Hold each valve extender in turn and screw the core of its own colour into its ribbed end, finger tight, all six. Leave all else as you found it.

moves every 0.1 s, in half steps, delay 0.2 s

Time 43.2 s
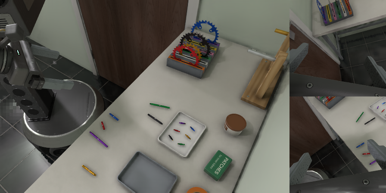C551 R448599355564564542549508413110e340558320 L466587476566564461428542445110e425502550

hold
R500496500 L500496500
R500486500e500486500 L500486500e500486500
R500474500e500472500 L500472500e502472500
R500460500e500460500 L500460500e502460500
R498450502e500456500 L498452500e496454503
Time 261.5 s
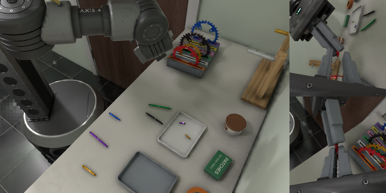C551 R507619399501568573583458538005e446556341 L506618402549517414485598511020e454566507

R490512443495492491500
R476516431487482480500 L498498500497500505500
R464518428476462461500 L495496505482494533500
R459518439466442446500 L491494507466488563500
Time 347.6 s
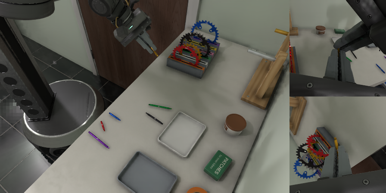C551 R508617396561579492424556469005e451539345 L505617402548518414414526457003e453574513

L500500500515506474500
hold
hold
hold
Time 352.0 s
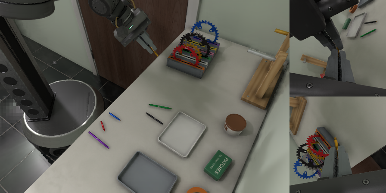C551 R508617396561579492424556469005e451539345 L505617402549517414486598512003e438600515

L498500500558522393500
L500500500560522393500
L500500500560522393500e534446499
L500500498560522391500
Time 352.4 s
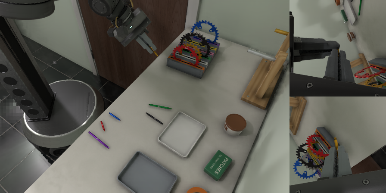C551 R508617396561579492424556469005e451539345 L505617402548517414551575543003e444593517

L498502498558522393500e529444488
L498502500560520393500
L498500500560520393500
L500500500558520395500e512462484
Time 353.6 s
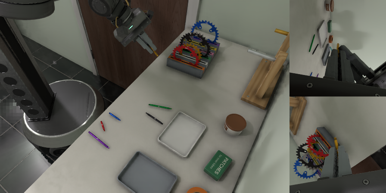C551 R508617396561579492424557469005e451539345 L505617402548517414485405473003e453574513

L498500500558520393500e500498500
L498502500558522393500e500500500
L500500500560522391500e500500500
L500500500558522393500e500500500
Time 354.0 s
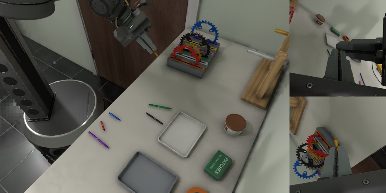C551 R508617396561579492424556469005e451539345 L505617402548517414419472449003e453574513

L500500500558522393500e500498500
L500500500557520397510e500498500
L498500500536512437500e499506504
L498500500515506474500
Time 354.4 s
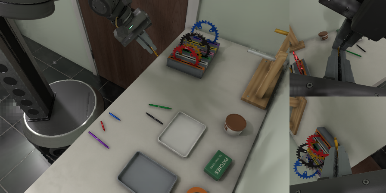C551 R508617396561579492424557469005e451539345 L505617402548517414422554467003e453573513

hold
hold
hold
L500500500478490543500
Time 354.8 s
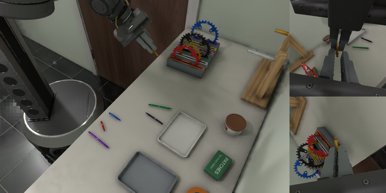C551 R508617396562578492424557469005e451539345 L505617402548517414428565473013e453574513

L500500500453482587500
L500500500440478607500
L500498502440478609500
L500498502442480607500
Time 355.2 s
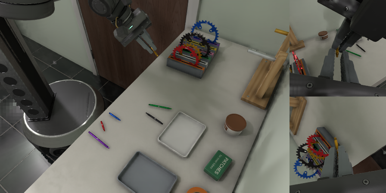C551 R508617396561579492424557469005e451539345 L505617401548518414413525457013e452578515

L500500500440478609500
L500500500442478607500
L498500500442478607500
L500498502442478607500
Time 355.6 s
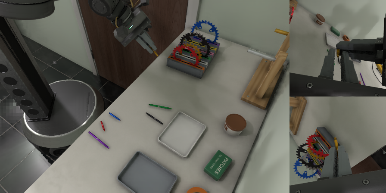C551 R508617396561579492424557469005e451539345 L505617401548518414435441452013e446590517

L500500500442478607500
L500498500442480607500
L498500500440478609500
L500500500442478607500e464528475
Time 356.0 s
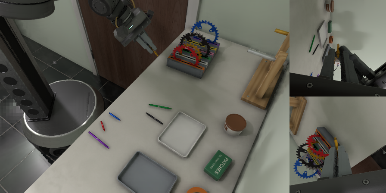C551 R508617396561579492424557469005e451539345 L505617401548517414515402489013e436601513

L498500500440478607500e477516481
L500498502442478607500e493504493
L500500500442480607500e497502496
L500500500442480607500e502500498
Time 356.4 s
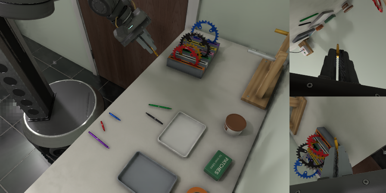C551 R508617396561578492424557469005e451539345 L505617402548517414571436528013e431605510

L500500500440478609500e500500500
L500498500440478609500e502498502
L500500500442478607500e504498501
L500500502442480607500e502500500
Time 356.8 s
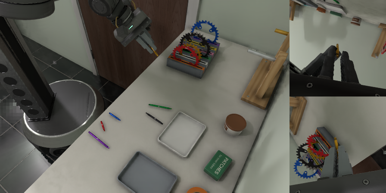C551 R508617396561578492424557469005e451539345 L505617401548517414581530551013e431605509

L500500500442480607500e500500500
L498500500442478609500e500500500
L500498500440478609500e502498502
L500500500440478607500e500500500
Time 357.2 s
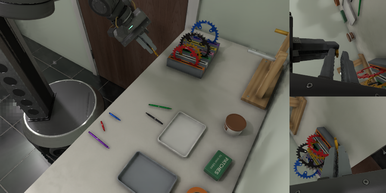C551 R508617396561579492424557469005e451539345 L505617401548517414534587537013e431605509

L500500500442478607500e500500500
L498500500442480609500e500500500
L500500500443480603487e500500500
L500500500465486565500
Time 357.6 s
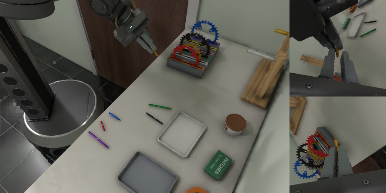C551 R508617396561579492424557469005e451539345 L505617401548518414458590495013e431605509

hold
hold
hold
L500500502498500500500
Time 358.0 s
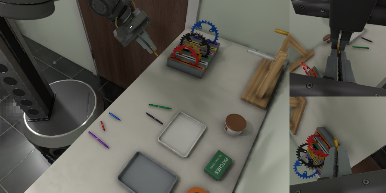C551 R508617396561579492424556469005e451539345 L505617401548518414428564473005e430605509

hold
L500500500500500500500
hold
L498500500505502493500
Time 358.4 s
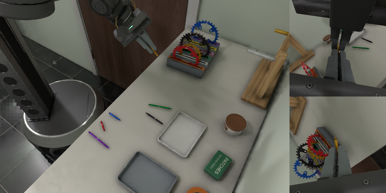C551 R508617396561579492424557469005e451539345 L505617402548517414428564473003e430606509

L498500500524510456500
L500500500545518417500e536474527
L500500500556522395500
L500500500558522393500e544460526
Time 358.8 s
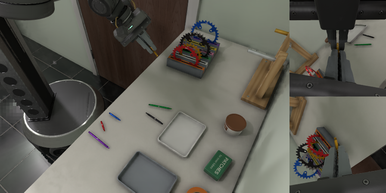C551 R508617395561579492424556469005e451539345 L505617401548518414450586489003e434603512

L498500500558522393500
L498500500560522393500
L498500500560522393500e540450511
L498500500558522393500
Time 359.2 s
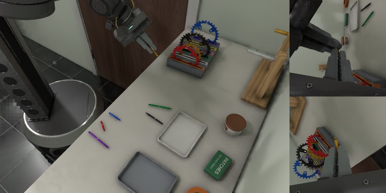C551 R508617396561579492424556469005e451539345 L505617402548517414525591532003e442595516

L500500500558522393500
L498502500560520393500e531446494
L498500500560520393500
L498500500558522395500
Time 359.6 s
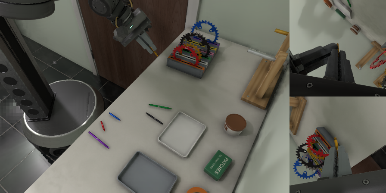C551 R508617396561579492424556469005e451539345 L505617402548517414577538551003e447588517

L500502498558522395500e519448479
L500502500558522393500e514460482
L500500500558520393500e507480489
L498500500558520393500e502494498
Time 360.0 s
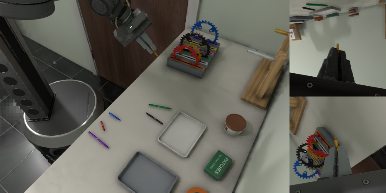C551 R508617396561579492424556469005e451539345 L505617401548517414581453536003e452577514

L498500500560520393500e500502502
L500500500560522393500e500502502
L500500500558522393500e500500500
L500500500558522391500e500498498
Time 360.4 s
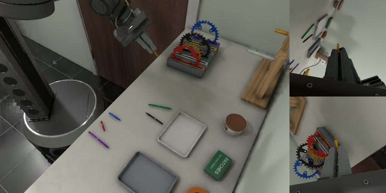C551 R508617396561579492424557469005e451539345 L505617401548517414514402488003e453574513

L498500500558520391500e500496498
L498500500558520391500e500498500
L500500500560522393500e500502502
L500500500558522393500e500500502
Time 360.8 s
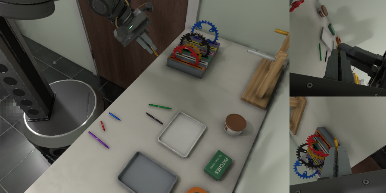C551 R508617396561579492424556469005e451539345 L505617401548517414449426457003e453574513

L500500500558522393500e500498500
L500500500560522391500e500500500
L500500500558522393500e500500500
L498500500555520400510e500502500
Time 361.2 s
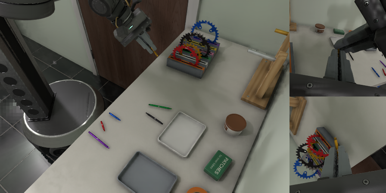C551 R508617396561579492424557469005e451539345 L505617401548518414412515454003e453574513

L498500500535512435500
L498500500515506474500
hold
hold
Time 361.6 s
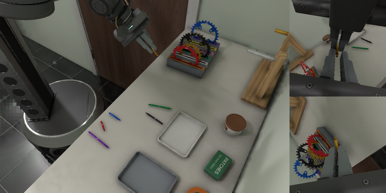C551 R508617396561578492424557469005e451539345 L505617401548518414428565473013e453573513

hold
L500498500476490544500
L500498500453482585500
L500500502442478607500
L500500502440478607500
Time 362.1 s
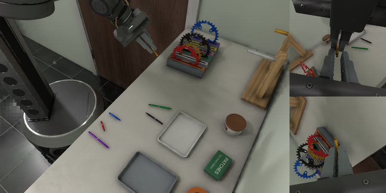C551 R508617396561578492424557469005e451539345 L505617401548518414419546464013e452578515

L500500502440478609500
L500500500442480607500
L500500500442480607500
L500500500442478607500
